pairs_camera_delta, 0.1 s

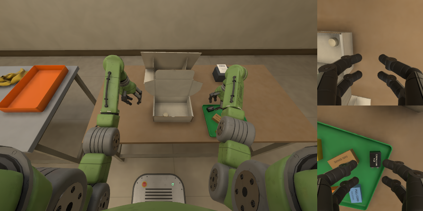R 374 -9 790, 1 57 82, -33 -78 54, 46, tips 18 -31 146, 18 31 147, -18 31 146, -18 -31 146. L -143 -29 714, 17 56 81, -98 10 14, 30, tips 19 23 147, 18 -23 147, -18 -23 146, -18 23 146. Base. Head 0 55. Camera 740, 0 -57 -82

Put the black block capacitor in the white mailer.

R: position x=-3 y=+4 z=+13 grip=+1 thumb thumb_x=+0 thumb_y=+0 thumb_z=+0 index index_x=+0 index_y=+0 index_z=+0 middle middle_x=+0 middle_y=+0 middle_z=+0 ring ring_x=+0 ring_y=-1 ring_z=+0 | L: position x=+0 y=+0 z=+0 grip=+1 thumb thumb_x=+0 thumb_y=+0 thumb_z=+0 index index_x=+0 index_y=+0 index_z=+0 middle middle_x=+0 middle_y=-1 middle_z=+0 ring ring_x=+0 ring_y=+0 ring_z=+0 | base forward=+0 left=+0 turn_left=+0.0 | head pan=+0.1 tilt=+0.0
